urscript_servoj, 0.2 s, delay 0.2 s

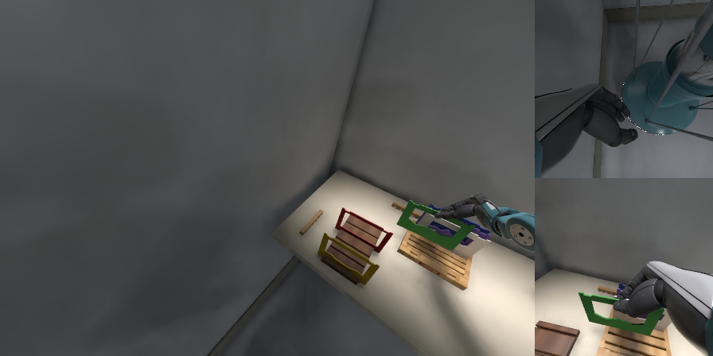R joints 29 59 -26 88 43 -43 72, 583 -444 954, 38 41 -83, 75 -66 2, 0, tips 15 38 125, 17 52 126, 6 44 65. L joints -38 31 -19 89 40 -34 6, -1 238 612, -60 -28 -75, -80 14 58, 26, tips 15 -26 125, 22 -67 125, 4 -67 125. Torso joints 360. Base. Camera 134 12 1424, 75 11 -66, 14 -99 0
servoj([0.5130, 1.0281, -0.4594, 1.5278, 0.7590, -0.7586, 1.2581]) # right
rq_move(255) # right
set_thumb([0.015, 0.038, 0.125]) # right
set_index([0.017, 0.052, 0.126]) # right
set_middle([0.006, 0.044, 0.065]) # right
servoj([-0.6673, 0.5338, -0.3392, 1.5620, 0.7050, -0.5955, 0.1096]) # left
rq_move(186) # left
set_thumb([0.015, -0.026, 0.125]) # left
set_index([0.022, -0.067, 0.125]) # left
set_middle([0.004, -0.067, 0.125]) # left
set_torso([0.360])
set_base([0.000, 0.000, 0.0000])

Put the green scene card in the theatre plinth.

servoj([0.4941, 1.1135, -0.4865, 1.4225, 0.8994, -0.6589, 1.1396]) # right
set_thumb([0.016, 0.045, 0.122]) # right
set_index([0.018, 0.044, 0.123]) # right
servoj([-0.6670, 0.5341, -0.3390, 1.5626, 0.7046, -0.5967, 0.1102]) # left
rq_move(187) # left
set_index([0.022, -0.067, 0.126]) # left
set_base([0.000, 0.000, 0.0002])
